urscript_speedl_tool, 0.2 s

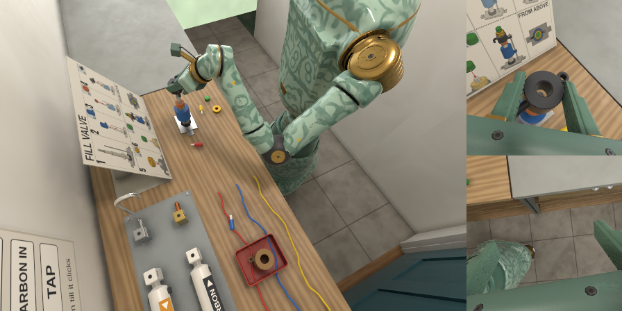R -30 432 982, -39 90 -19, -50 -4 86, 110. L -185 504 529, -72 62 30, 38 1 92, 43. Base. Camera 725, 0 88 47, 100 -1 0

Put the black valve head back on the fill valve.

speedl(in_tool([0.000, 0.000, 0.000, 0.00, 0.00, 0.00]), a=5) # right
rq_move(0) # right
speedl(in_tool([-0.067, 0.002, 0.070, 0.00, 0.00, 0.00]), a=5) # left
rq_move(179) # left
set_base([0.000, 0.000, 0.00])
